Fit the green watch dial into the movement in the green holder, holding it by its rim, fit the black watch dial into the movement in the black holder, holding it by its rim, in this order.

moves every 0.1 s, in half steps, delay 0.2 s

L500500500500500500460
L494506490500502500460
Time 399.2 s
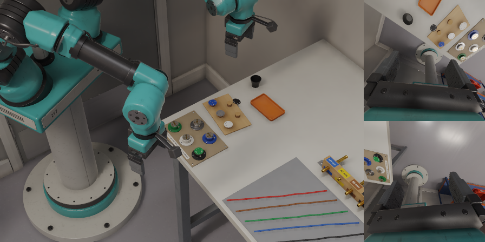C548 R467814498500600500447500415094 L534820614500600500447500415094

L483514473502502501460
L470524453503506504460
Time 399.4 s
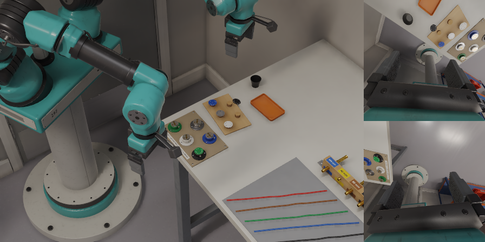C548 R467814498500600500447500415094 L533821613500600500446500416084

L461534437503510506463
L455540427505512507500
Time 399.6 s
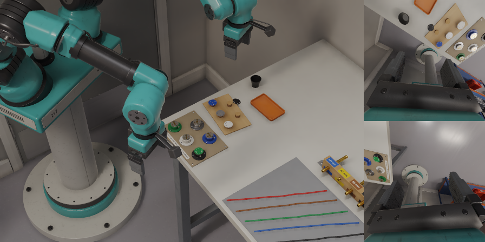C548 R467814498500600500447500415094 L531822610500600501445500416070

L452542423505514507500
L452540423505514507500
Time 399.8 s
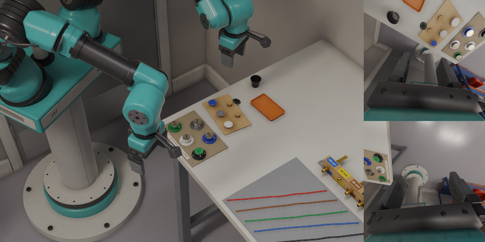C548 R467814498500600500447500415094 L527826602497600502442500419052

L450542422507516508500
L452540423507516508500
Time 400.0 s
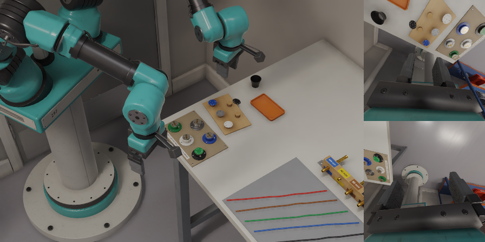C548 R467814498500600500447500415094 L522831594494600505438500422037

L454542424507516508500
L453542421507518508500
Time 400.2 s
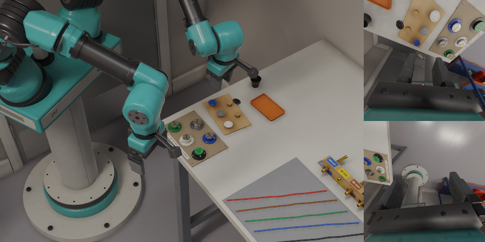C548 R467814498500600500447500415094 L515836583491599509432501427038

L452542423507518508500
L450542422508516506500
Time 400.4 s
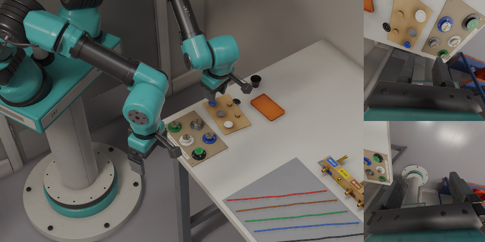C548 R467814498500600500447500415094 L510841575489599512427500432038

L454540424506514505500
L457538428506512505500
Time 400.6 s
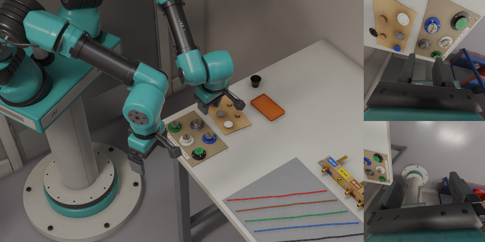C548 R467814498500600500447500415094 L505845566487598516423500436038

L461534437504508505500
L470528450504506502500
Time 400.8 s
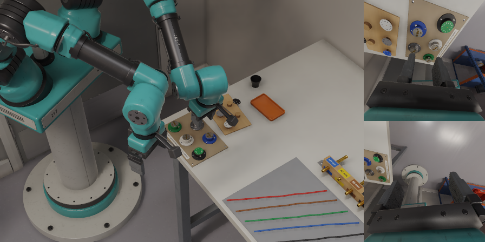C548 R467814498500600500447500415094 L501849560486597518421500439038

L481518467502504501500
L490508484
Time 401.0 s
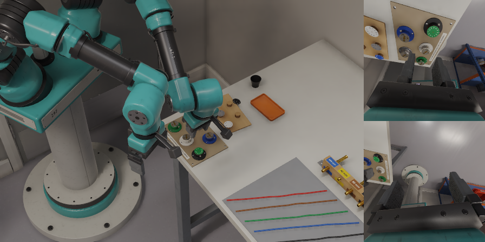C548 R467814498500600500447500415094 L497852553485597521419500441038

L497504494
hold
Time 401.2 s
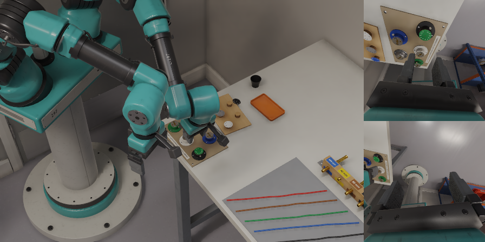C548 R467814498500600500447500415094 L496854550485597522418500443038

L500500500
hold
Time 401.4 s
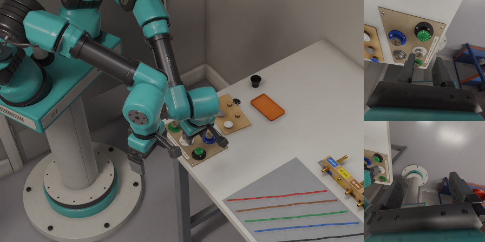C548 R467814498500600500447500415094 L496854550485597521418500442038

hold
L504516502500502500500
L507534504500504500500
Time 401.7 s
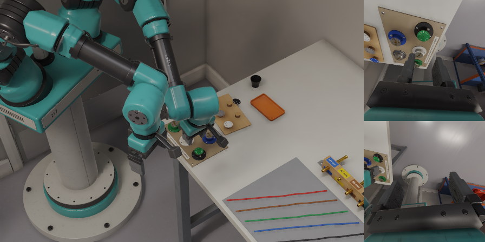C548 R467814498500600500447500415094 L495854550485597521418500442038

L509548505500506500500
L509550505500506500500
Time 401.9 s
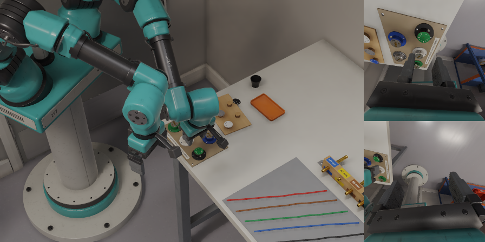C548 R467814498500600500447500415094 L496858550486597522417500444038

L504542505500506500500
L504528502
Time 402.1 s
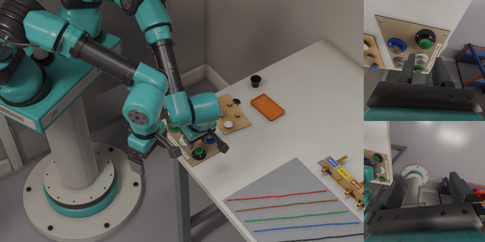C548 R467814498500600500447500415094 L497863551486597522416500446038

L502518501
L500512500
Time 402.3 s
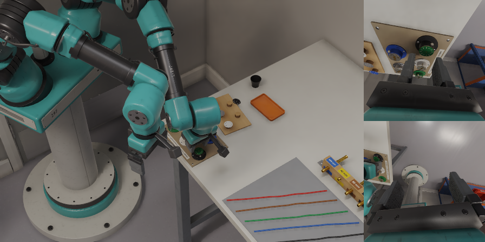C548 R467814498500600500447500415094 L497866551486597522415500447038

L498506499
L500502500
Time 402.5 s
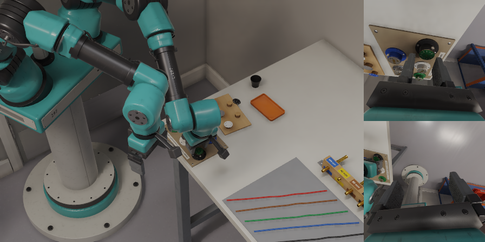C548 R467814498500600500447500415094 L498868551486597522415500447038

hold
hold
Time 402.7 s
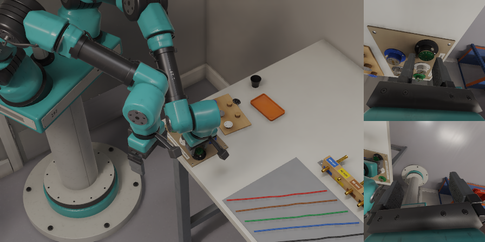C548 R467814498500600500447500415094 L497868551486597522415500447038

hold
L500500500500500500485
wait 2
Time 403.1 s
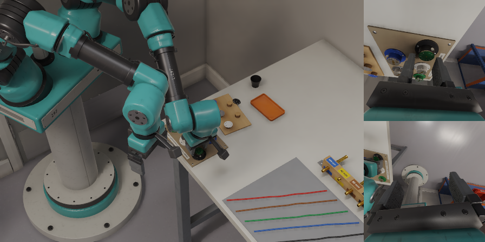C548 R467814498500600500447500415094 L498868551486597522415500447038

hold
hold
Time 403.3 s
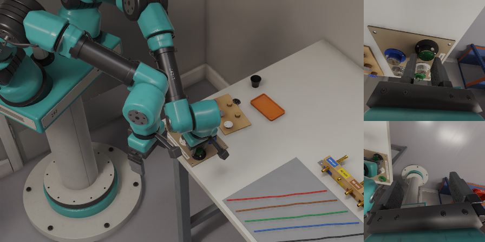C548 R467814498500600500447500415094 L497868551486597522415500447028

L500500500500500500492
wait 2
L500498500
hold
L500496500
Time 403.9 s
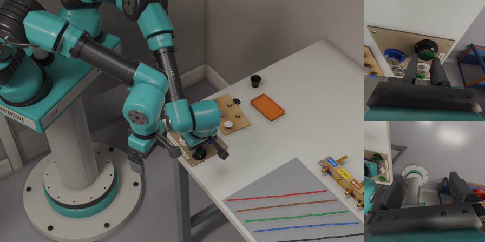C548 R467814498500600500447500415094 L497868551486597522415500447028

L500496500
L500494500
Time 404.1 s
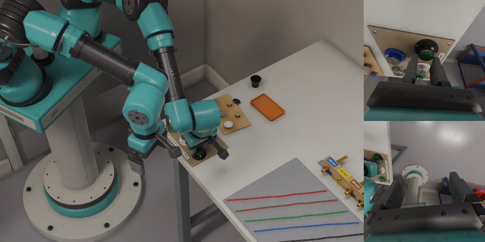C548 R467814498500600500447500415094 L497868551486597522415500447028

L499490502500498500500
L496478507500494500500
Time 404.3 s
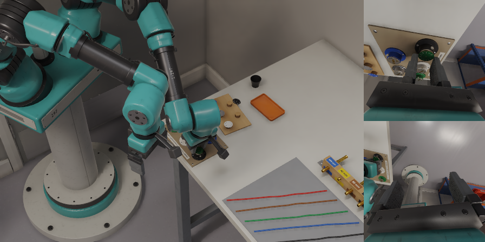C548 R467814498500600500447500415094 L497867551486597522415500447028

L491470513500486500500
L482480531500476500500
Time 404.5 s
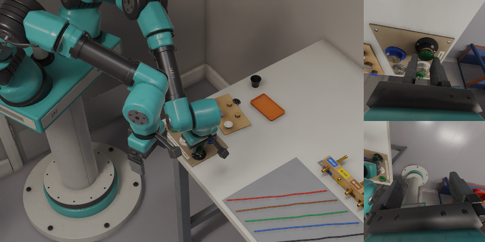C548 R467814498500600500447500415094 L497866551486597522415500447028

L473496547499468502500
L471504550499464502500
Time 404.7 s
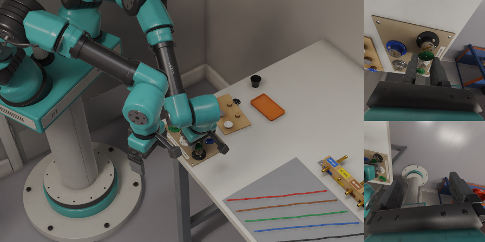C548 R467814498500600500447500415094 L496863553485597521420500441028

L471504546500464500500
L471504548502464501500
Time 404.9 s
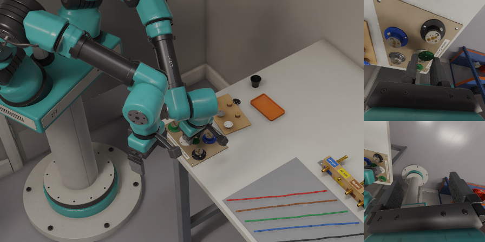C548 R467814498500600500447500415094 L493863559482597518428500431028

L472506549502464501500
L473506547499468502500
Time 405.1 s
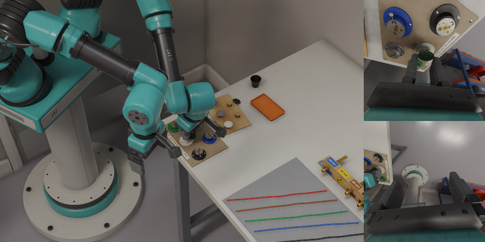C548 R467814498500600500447500415094 L489863564480597516438500421028

L475504543499474502500
L482504534500484500500
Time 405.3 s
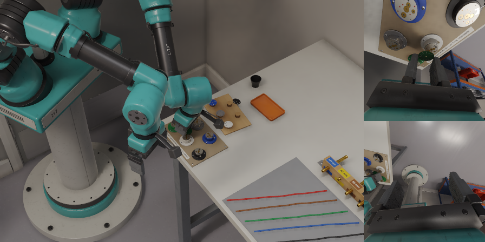C548 R467814498500600500447500415094 L486864569478597513449500414028

L490502520500492500500
L495500509
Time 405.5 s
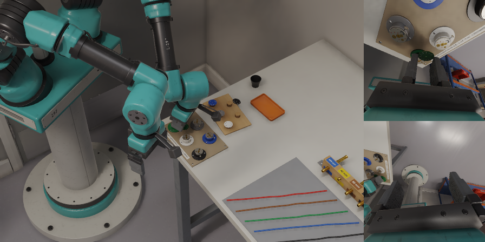C548 R467814498500600500447500415094 L484864573476597511456499410028

hold
hold
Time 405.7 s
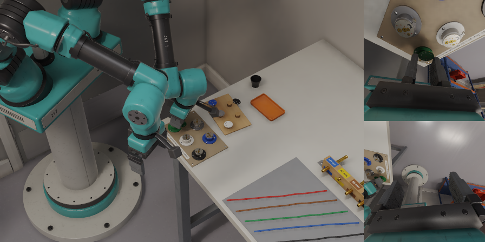C548 R467814498500600500447500415094 L483865575476597510459499409028

L482504509500502500500
L468508517500504500500
